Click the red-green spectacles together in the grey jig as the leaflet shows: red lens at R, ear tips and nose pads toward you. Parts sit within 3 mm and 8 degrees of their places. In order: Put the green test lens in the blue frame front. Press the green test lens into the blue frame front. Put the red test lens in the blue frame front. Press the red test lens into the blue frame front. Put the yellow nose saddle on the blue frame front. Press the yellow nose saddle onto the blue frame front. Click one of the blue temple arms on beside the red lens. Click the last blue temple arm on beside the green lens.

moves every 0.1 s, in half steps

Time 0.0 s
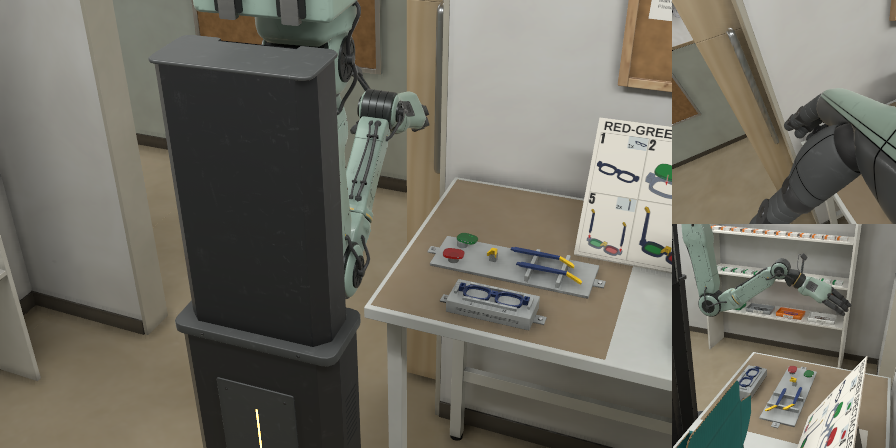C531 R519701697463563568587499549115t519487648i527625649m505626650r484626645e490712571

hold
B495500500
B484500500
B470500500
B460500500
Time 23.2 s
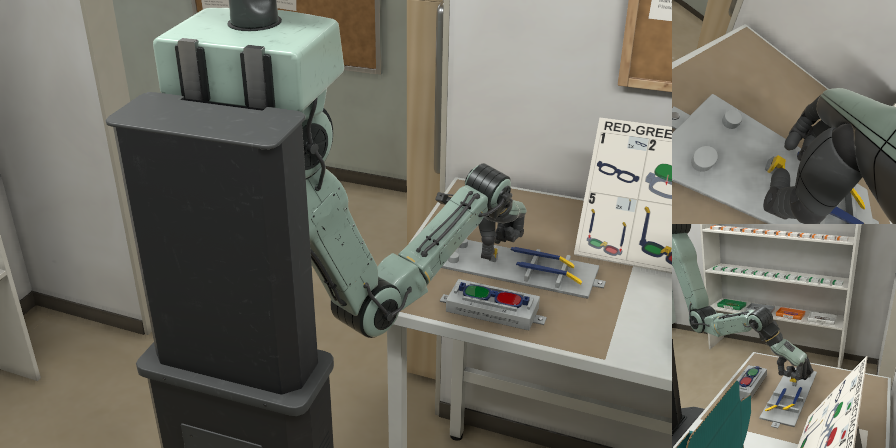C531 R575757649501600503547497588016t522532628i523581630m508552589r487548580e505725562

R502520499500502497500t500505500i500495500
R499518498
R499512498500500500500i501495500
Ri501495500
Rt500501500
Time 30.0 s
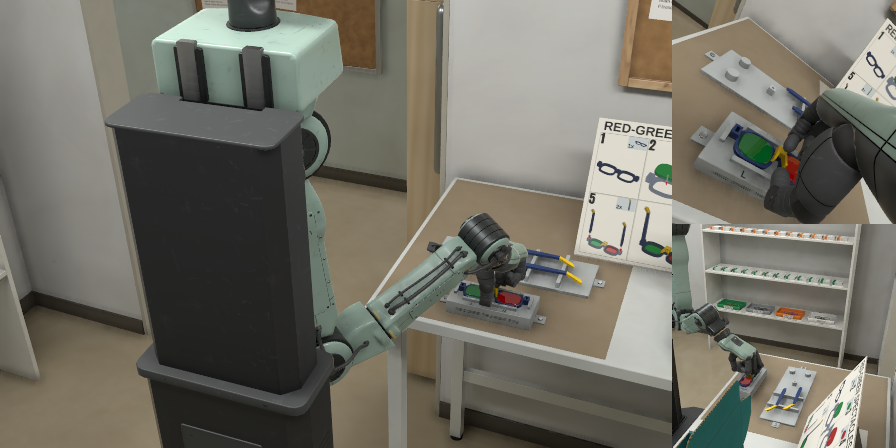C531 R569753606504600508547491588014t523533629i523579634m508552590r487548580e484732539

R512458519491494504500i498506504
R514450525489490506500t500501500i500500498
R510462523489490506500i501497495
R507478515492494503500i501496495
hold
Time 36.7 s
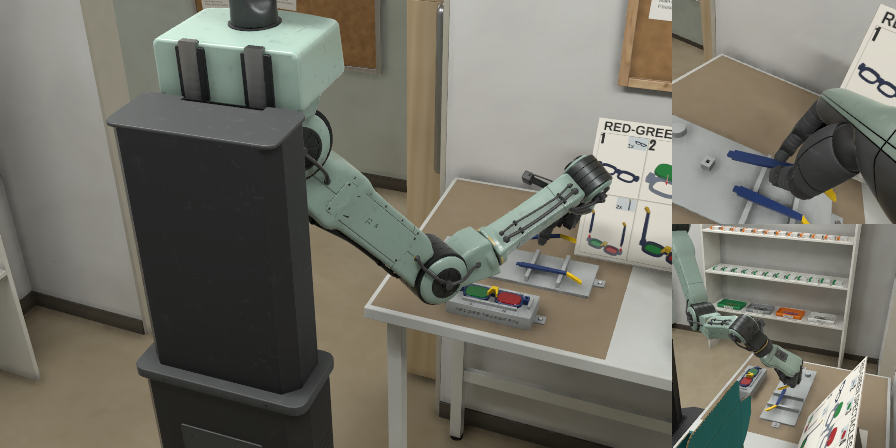C531 R600743641472595514542499591000t519542649i522567650m508553581r487550572e532711565

R477482467485502467500r500501497
R477486467485502467500i501493498m500501497r500501497
R477486467485500467500
R477488467485500467500
R479488466485500467500
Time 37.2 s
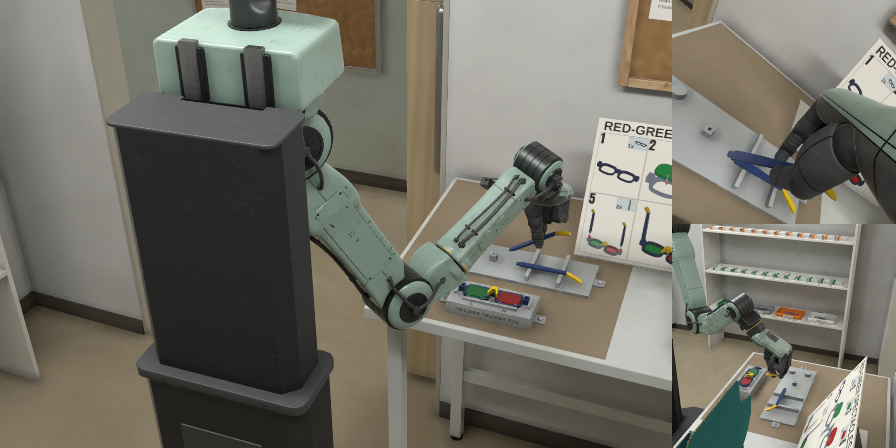C531 R594737630508600500543496590000t519543648i522567650m508554576r486551568e517721561

R479488466483500465500
R478488464483502465500
R476488465485502467500
R477488467485500467500
R480490467483500465500
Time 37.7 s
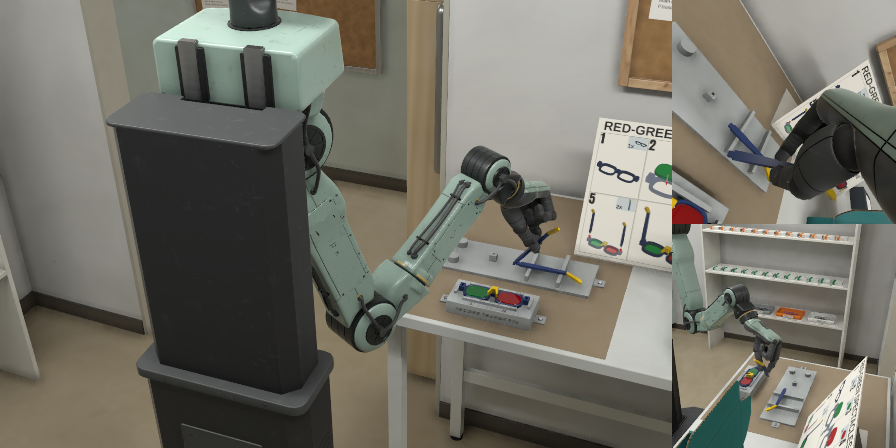C531 R590733620540591487542495590000t519543648i522567650m508554576r486551568e501728554

R479492466483502465500
R479492466485502464500
R479490466485502464500
R479490466485502467500
R480494467485502467500
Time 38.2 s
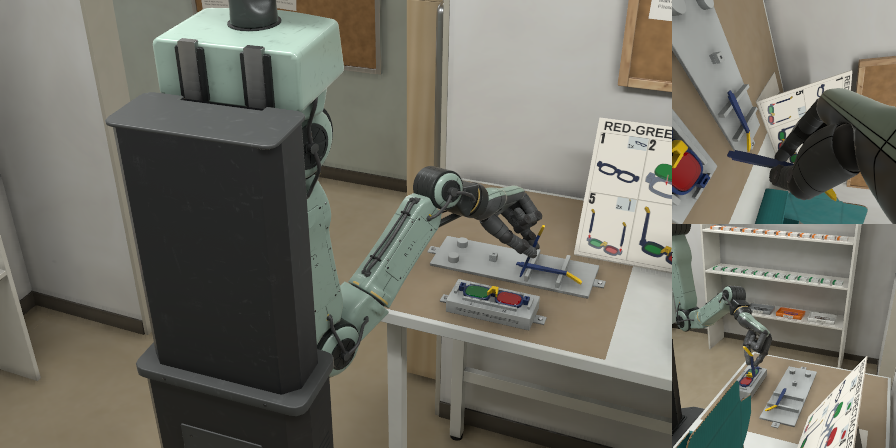C531 R585730609567569474542493591000t519543648i522567650m508554576r486551568e484732544

R481506469486502468500
R484520472487502470500
R491530482493500480500
R495536494497500492500
R499526498t502506498i501495498
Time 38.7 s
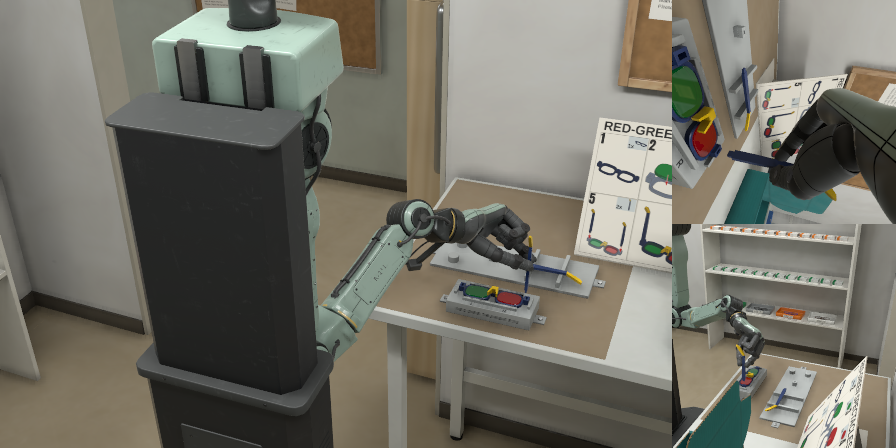C531 R582734603580551468541492591000t519543648i522567650m508554576r486551568e473732532

Rt502504499i500497499m500500501r500500501
Rt502503499m500499503r500499502
Rm500499504r500499503
R502500499500498500500r500499503
R502502499498498501500
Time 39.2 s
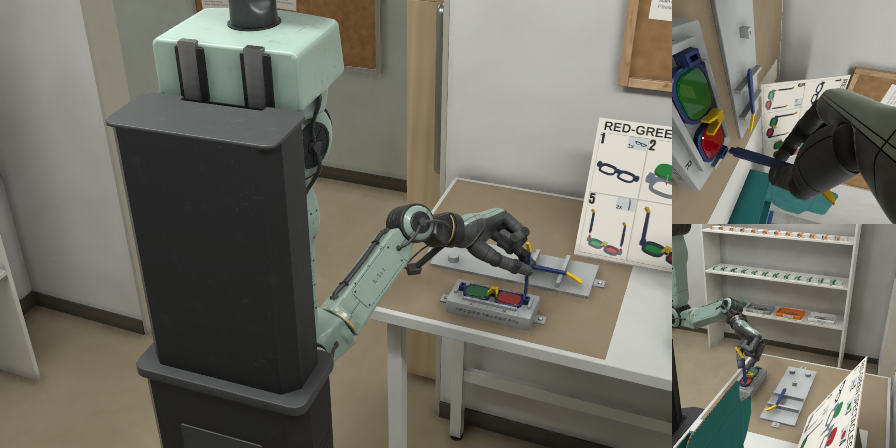C531 R582735603580551468541493591000t520543648i522568650m508553580r486550571e473732532

R502506499494498502500t500503499m500500502r500500502
hold
hold
hold
R500500500498498501500
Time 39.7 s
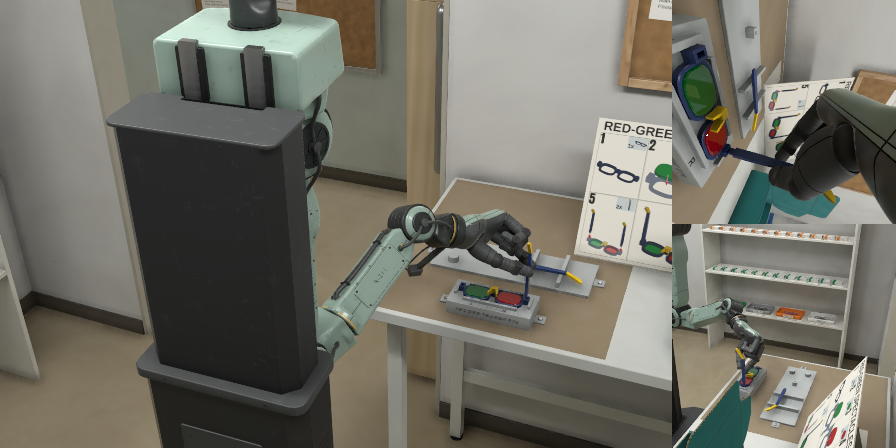C531 R583736603580551468540495591000t520542648i522568650m508553582r486550573e473732532

R501502502497498502500
R501506502
R500508500
hold
R500502500
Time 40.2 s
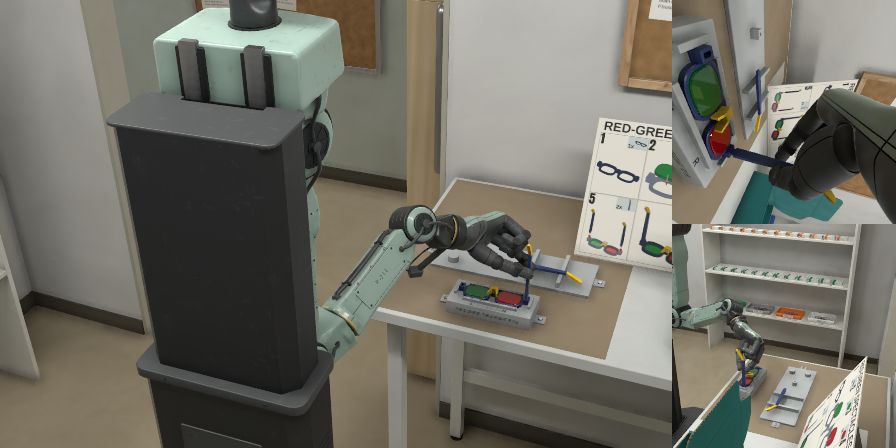C531 R583737603580551467539497592000t520542648i522568650m508553582r486550573e473732532

hold
hold
R500500500t500505499i501495499m500500501
R500502500t501510497i502490497m499500500
R500504500t502516495i503484494m500500498r500500498
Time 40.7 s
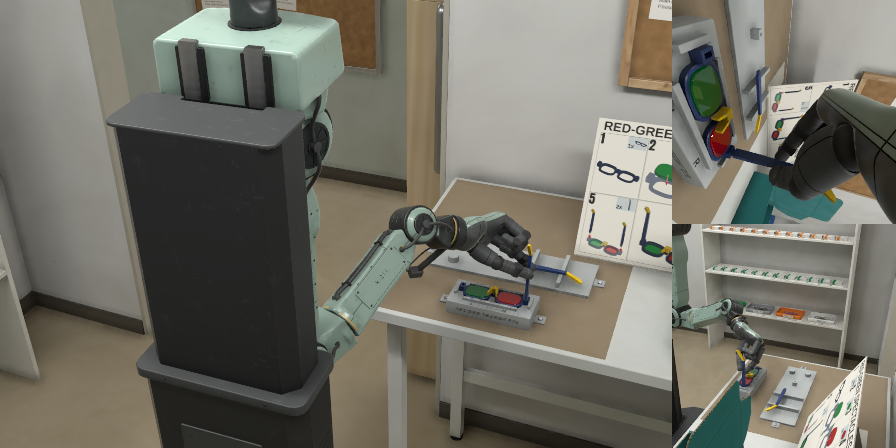C531 R583738603580551468539497592000t520543648i522567650m508553582r486550573e473732532

R500506500t502517495i503484494m500500496r500501497
R500508500r500501497
R499510498i502484494m500500497r500501497
R499514498t503519493i503480492m500501497
R500518500t504522492i504476490
